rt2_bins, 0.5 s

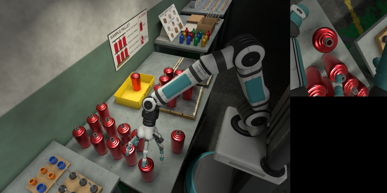R 464 356 259, -5 50 -86, 99 10 0, 152, tips 0 -84 147, 113 -37 129, 50 68 147, -50 68 147, -113 -36 129. Base. Camera 208 711 1040, 39 -62 -69, -88 -47 -8

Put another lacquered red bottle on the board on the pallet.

0 129 132 122 129 128 128 10 128 128 128 128 128 128 128 128 128 128 128 128 128 128 128 128 128 128
